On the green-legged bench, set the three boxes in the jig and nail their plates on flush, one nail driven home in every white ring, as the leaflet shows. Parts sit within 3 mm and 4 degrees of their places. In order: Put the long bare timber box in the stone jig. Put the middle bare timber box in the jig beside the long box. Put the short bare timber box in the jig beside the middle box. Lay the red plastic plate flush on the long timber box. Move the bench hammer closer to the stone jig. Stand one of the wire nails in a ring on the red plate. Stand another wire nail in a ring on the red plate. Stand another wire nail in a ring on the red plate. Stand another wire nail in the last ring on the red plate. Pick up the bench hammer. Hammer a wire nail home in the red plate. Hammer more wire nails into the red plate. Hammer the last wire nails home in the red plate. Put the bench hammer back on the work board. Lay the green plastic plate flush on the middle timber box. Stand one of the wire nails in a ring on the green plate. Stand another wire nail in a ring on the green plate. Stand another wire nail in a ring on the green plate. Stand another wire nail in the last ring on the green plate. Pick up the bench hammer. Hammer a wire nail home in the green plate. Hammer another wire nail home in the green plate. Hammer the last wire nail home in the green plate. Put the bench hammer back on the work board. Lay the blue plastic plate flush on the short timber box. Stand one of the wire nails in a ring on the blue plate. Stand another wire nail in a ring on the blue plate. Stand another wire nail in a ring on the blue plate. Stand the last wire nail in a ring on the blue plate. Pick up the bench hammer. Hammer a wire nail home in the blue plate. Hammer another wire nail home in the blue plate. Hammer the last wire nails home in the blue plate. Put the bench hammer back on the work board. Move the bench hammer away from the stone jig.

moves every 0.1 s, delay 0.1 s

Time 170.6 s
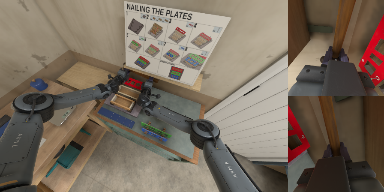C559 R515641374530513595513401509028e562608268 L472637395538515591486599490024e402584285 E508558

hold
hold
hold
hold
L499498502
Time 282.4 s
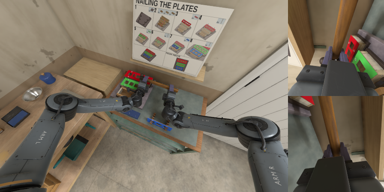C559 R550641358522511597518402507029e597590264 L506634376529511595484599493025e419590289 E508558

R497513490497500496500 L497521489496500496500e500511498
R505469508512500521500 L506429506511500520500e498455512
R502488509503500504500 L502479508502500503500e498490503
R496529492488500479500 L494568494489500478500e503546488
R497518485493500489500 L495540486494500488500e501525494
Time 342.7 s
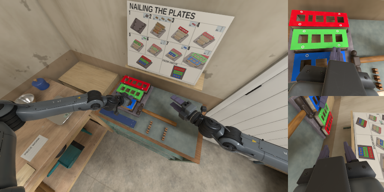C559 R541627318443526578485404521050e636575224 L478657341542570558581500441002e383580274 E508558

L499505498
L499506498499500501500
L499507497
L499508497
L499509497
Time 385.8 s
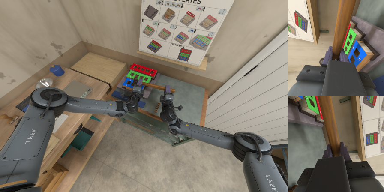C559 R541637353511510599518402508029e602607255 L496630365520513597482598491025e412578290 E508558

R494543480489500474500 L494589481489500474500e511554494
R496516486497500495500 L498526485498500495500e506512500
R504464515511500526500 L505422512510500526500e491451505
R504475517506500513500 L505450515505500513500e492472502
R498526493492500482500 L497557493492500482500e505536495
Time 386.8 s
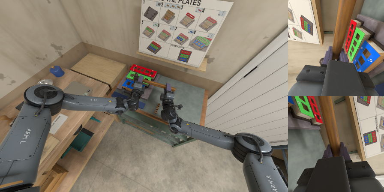C559 R541637354511510599518402508029e601609254 L496630366519512597483598491025e413579289 E508558

R496526482495500488500 L496547482495500488500e507525498
R504470510509500521500 L504432508509500521500e494456506
R505468519507500518500 L505437516507500518500e491461503
R499514500495500489500 L498533500496500488500e504524497
R495542479489500475500 L492586480490500476500e510552494
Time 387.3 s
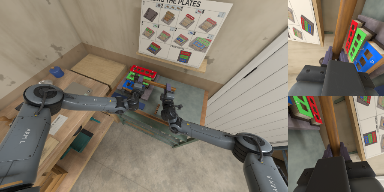C558 R540642352512514598507401513028e600609254 L495641365520515597494599486025e414585288 E508558

R499504491501500502500 L499502490501501502500e502498502
R506459519511500526500 L506420515509500527500e489448505
R504482513503500508500 L503467512503500507500
R496534487490500477500 L494576488491500476500
R495533480493500483500 L494565480493500483500e510536497
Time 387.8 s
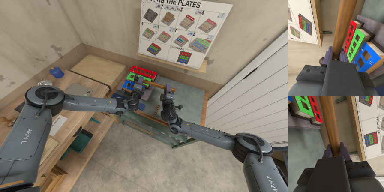C558 R540642352511513598509401512029e601609253 L495639365521515597492599487024e413580288 E508558

R502480504507500516500 L502453501507500515500e498468506
R506463521509500521500 L505428517508499522500e491454504
R501501506498500495500 L501510506498500494500
R495542481489500474500e489502506 L492588483489500474500
R497515486497500495500e496500502 L497525485498500495500
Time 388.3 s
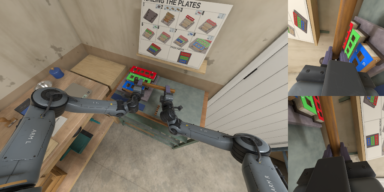C559 R539648349513516598498401517029e599610255 L495650362522516596503599483026e416590288 E508558

R505462515511500526500e509497495 L504423512510500526500
R504474517506500514500 L503450516506500514500
R498523494492500482500 L496554495493500482500
R496540477489500477500 L493583478489500477500e503559490
R502499490499500500500 L500500489499500500500e491515495
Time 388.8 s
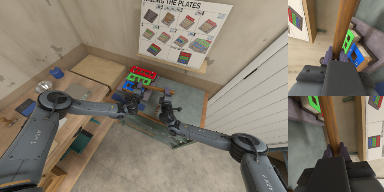C558 R539648349513516598499401517029e600610254 L494649362522516596501599484025e415587288 E508558

R508469512505500514500 L503452508503500516500e484482501
R507474514505500510500 L504456513504500509500
hold
R501500498 L497500498
hold
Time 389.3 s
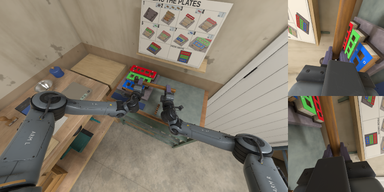C559 R541640351511513599511401512028e602609254 L496637364521515597489599488024e411587288 E508558

hold
hold
hold
hold
hold
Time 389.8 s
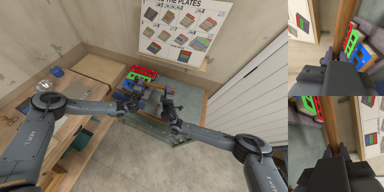C559 R541640351511513599511401512028e602609254 L496637364521515597489599488024e411586288 E508558

hold
R502490506504500509500 L501475506505499508500
R502487508506500513500 L502465507506499512500
R498514496497500494500e496501502 L497525496498500493500
R495547480487501472500e488503507 L492599481488500471500e511558490
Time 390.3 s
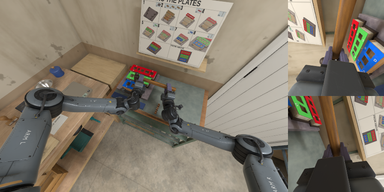C559 R541638353510510599520402507028e602610253 L496629365519512597481598492024e411582289 E508558

R497526486494500486500e493503504 L496553485494500485500e508530496
R503472511509500519500e506499497 L504439509508500518500e496462508
R504464519509500520500 L505431517508500520500
R499507501497500492500 L499522501497500491500
R495541480489500475500 L493588480489500474500e509553490
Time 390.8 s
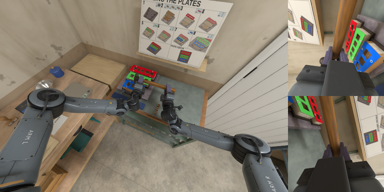C558 R541643352512513598508401512029e601610253 L495640364520514597492599487025e412589287 E508558

R499508490499500499500 L499512488499500498500e504502501
R505459519511500526500 L506421515510500528500e493448509
R503477516505500511500 L504458515504500510500e495478505
R497529490491500479500e493500505 L495566491491500478500e506543491
R495534479491499481500 L494570479493500481500
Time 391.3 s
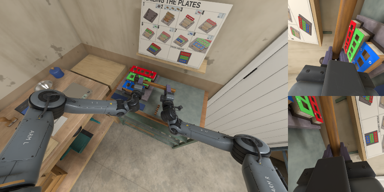C558 R541642352511513599510401512029e601611252 L495639364520514597490599487024e412585287 E508558

R501485501505500513500 L502464498506501512500
R506460522510500523500 L506424517509500524500e491452507
R501495508500500499500 L502498508500500498500e501500500
R495540482489500474500 L494587483489500473500e509553490
R497519484496500492500 L497536483496500491500e505518498
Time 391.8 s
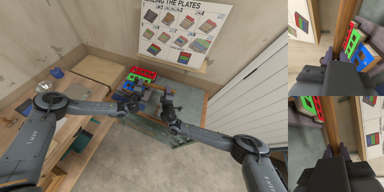C558 R540645351512515598505401514029e601611252 L495644363520515597495599486025e412587287 E508558

R504465513510500524500 L505425510510500523500e495453510
R504470519507500516500 L505442517507500516500e494468506
R499518497494500485500 L498545498494500484500e504531494
R495539478490500477500 L493582479490500477500e508548491
R500497494502500506500 L500489492502500505500e500489502
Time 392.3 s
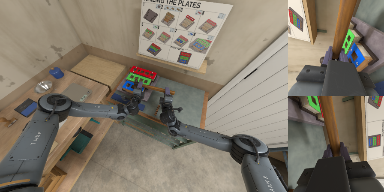C559 R540648348513516598499401517029e599611254 L495650361522514597503599485025e415594287 E508558

R506462520510500523500 L505427515508500525500e492452509
R504490511502500502500 L503487510501500501500e498495500
R497535486490500476500 L494579486490500475500
R498521481494500486500 L495548481494500486500e500536491
R506475503505500512500e511492498 L502457502505500511500e492482503
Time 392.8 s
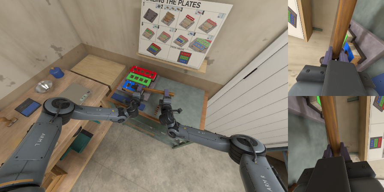C559 R540648347513516598500401516029e599612254 L495650361522515596501599484025e414596287 E508558

R508467516505500513500 L504447513505500513500e491473505
R505481513 L503470512503500505500
R502498501500500501500
R501502495500500501500
R502500499
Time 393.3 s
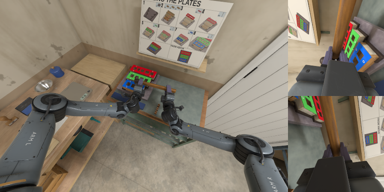C559 R541641351511513599511401512028e603609253 L496637363520515597488599487024e411589288 E508558

hold
hold
hold
hold
hold
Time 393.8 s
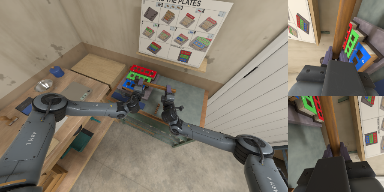C559 R542640351510513599511401511028e602609253 L496637363520515597488599488024e411589288 E508558

R500492507503500508500 L500479507504499507500
R499492508505500511500 L499473507506499510500
R496519495497500492500 L495535495497499491500
R494547480488500473500e488505505 L492597481489500472500e510557488
R498516490496500492500 L498533488497500491500e506516498
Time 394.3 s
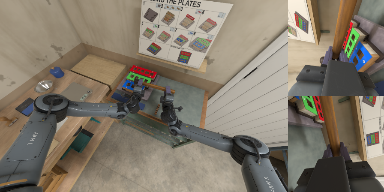C559 R540646350511514598506401514029e601611252 L495644362520515597494599486024e411590287 E508558

R505465515510500522500 L506428512509500522500e495453510
R503480513504500510500 L503464512503500509500
R496528491491500480500 L495565492492500478500
R496524485494500486500 L495550484495500486500e505529494
R503473506508500519500e506497498 L504441503508500518500e497460510
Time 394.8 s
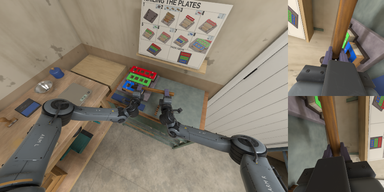C559 R540649348512516598501401516028e599612254 L494650360521515597499599485024e413596286 E508558

R504473515506500515500 L504449513505500514500e495468508
R499517499494500485500 L498545499494500484500e503531492
R496529486493500482500 L495563485493500482500
R501485499506500513500 L502465497505500512500e499476506
R504469515508500519500 L505439511507500519500
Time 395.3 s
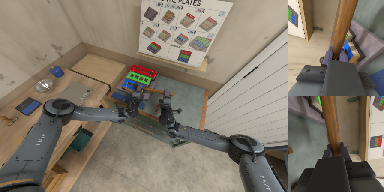C559 R540648348512516598503401515029e599612254 L494649360520516597496599484024e413596287 E508558

R500506505497500492500 L501521504497500490500
R496531487491500479500 L495570488492500479500e507544490
R499497493502500506500 L500489492503501505500e502488504
R504467513509499522500 L505432510508501523500e493455510
R502495508500499499500 L503498507499500498500e499502499
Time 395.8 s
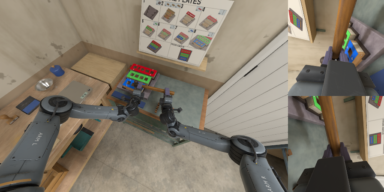C559 R540644350511512599512401511028e600612254 L495639362520514597488599489025e413592288 E508558

R497532488490500477500 L495574489491500476500e507547489
R499513486496500491500 L498530485497500491500e504516497
R505472504506500514500 L503452502505500514500e494469507
R507470514505500513500 L505448513504500513500e492470506
R504485511 L502477510
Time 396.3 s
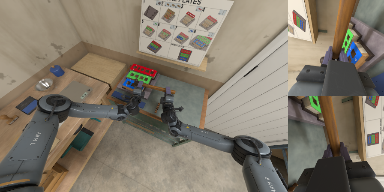C559 R541641350510513599510401512028e602611253 L496638362520513597490599488024e413591288 E508558

hold
L498502496
hold
hold
hold
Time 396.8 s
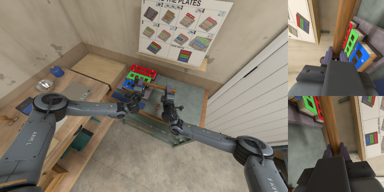C559 R541640351510513599511401512028e603610252 L496637363520514597489599488024e411589288 E508558

hold
hold
hold
R504499505501503500500 L503498509501502500500
R507499510501505501500 L507499517501504500500
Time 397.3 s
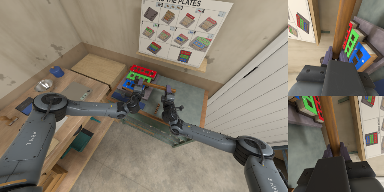C559 R542640351510513599511401512028e603610252 L496637363520514597488599488024e411589288 E508558

R510499515500506501500 L510499525500505500500
R512499517500507501500 L513498528500507500500
R510499514501506501500 L511498523501506500500
R506499509501504501500 L506499515
L502499507500501500500
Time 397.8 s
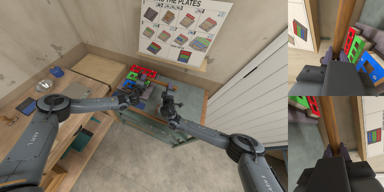C559 R546641359521512597513401510028e598612254 L502637376530514594487599490024e414591288 E508558

R502499501500501501500 L500499503
hold
hold
hold
R501487505504500506500 L500476505504499505500e500485504
R501481508505500508500 L501466506505499507500
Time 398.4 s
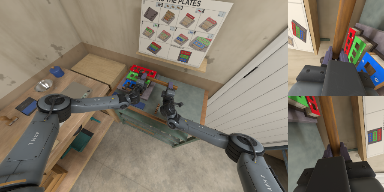C559 R546640359521513597513401510028e598612255 L502637376531514594487599489024e414591288 E508558

R496509497495500492500e498496504 L496524496496499491500
R493537484487500478500e492498506 L491579485488500477500
R497508495499500498500e497501501 L499514493499501498500
R505468515513500523500e504501496 L507427512512500521500
R502490510503500505500e501500499 L504481509502500504500
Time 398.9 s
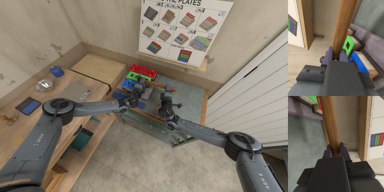C559 R545643357522515596507401514028e597611257 L501643374531515594493599487025e414593288 E508558

R495534489487500478500 L495576489488500477500
R496518487496500493500 L497535486496501492500e503520497
R504468509513500524500 L508426506513501522500e499453512
R504479514506500511500 L506460512506500510500e501478507
R496529494489500479500 L496568494489500478500e505545489
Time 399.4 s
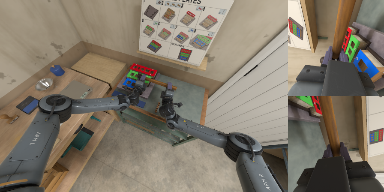C559 R545639359521512597518402508029e597611256 L502633376529513595482598492024e414587290 E508558

R495528484492500487500 L495555484492501486500e502531493
R503476503510500520500 L506441500510501519500e499462510
R504472515508500515500 L506444513508500515500e497467508
R498519500492500484500 L498548500492500483500e503533492
R495533485490500482500 L494568485491500482500
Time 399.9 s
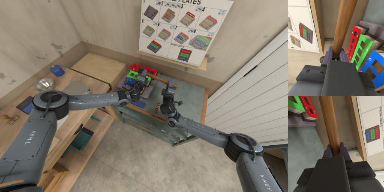C558 R546639361521512597514401509029e596612254 L502635378530513595487599490024e414595286 E508558

R501488497507500513500 L503465494507500513500e500476506
R505468515511500520500 L507434512510500520500e497459510
R499507506496500493500 L501522506496501491500e501517495
R494535487488500480500 L494575487489501479500e504545489
R499499492502500506500 L501490490503501505500e501491503
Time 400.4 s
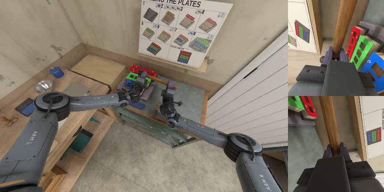C558 R545645359522515596504401515029e595613254 L501646376531516594495599485025e415598285 E508558

R506465513513500523500 L508427510512500523500e498454511
R502496509500500499500 L503499508499500497500e500503499
R495535489487500478500 L494578489488500477500e505548488
R497510489498500498500 L498514487500500498500e502506499
R505465511514500524500 L507423508513500524500e497452512
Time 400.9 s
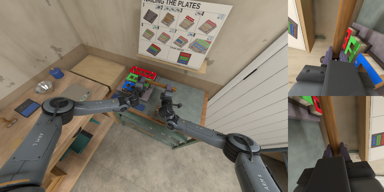C559 R544647357523516596503401516029e595613255 L501648375531515594499599485025e415595287 E508558

R503487511504500505500 L504478510503501504500e499491503
R495533491487500478500 L494575492488500476500e504548487
R496519487495500492500 L496536486495500492500e502517496
R505469508513500523500 L507427505513500523500e499454512
R505480513506500511500 L505460511506500509500e498479505
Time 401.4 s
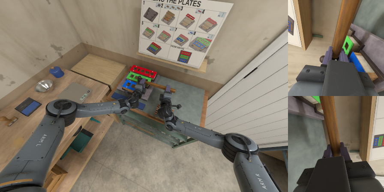C559 R545645358522514597511401512029e596613255 L501642375530515594489599488024e415588290 E508558

R496528494489500480500 L495566495489500478500e503543488
R495526485492500487500 L494554485493501486500e503531493
R503475503510500520500 L505441501511501519500e497462509
R506472514509500516500 L506445512508500515500e496467508
R499517500493500486500 L497545500492500484500e502531491
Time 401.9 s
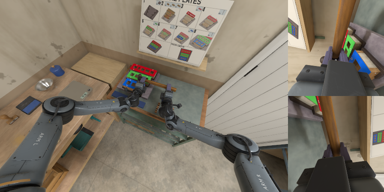C559 R546640360521510597520402506029e597613255 L503632377530512595481598493024e414587290 E508558

R495535483488500479500 L492577483488500479500e504546488
R501498488501500502500 L499496488501500502500e498494501
R508471508507500513500 L505452506505499515500e495468509
R508474515505501509500 L505459513505500508500
R504491506502501503500 L501487506
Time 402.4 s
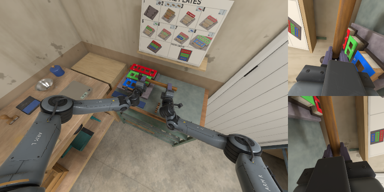C559 R546640359521513597512401510028e598612254 L502636376530514594487599489024e414590288 E508558

hold
R501502497
hold
hold
hold
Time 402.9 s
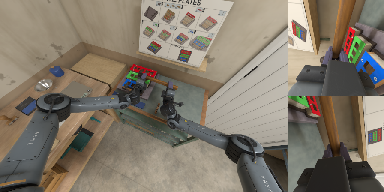C559 R546640359521513597513401510028e598612254 L502636376530514594487599490024e414590288 E508558

hold
hold
hold
R501490507505501509500 L501474507505500507500
R499487510507501513500 L501465508507500511500
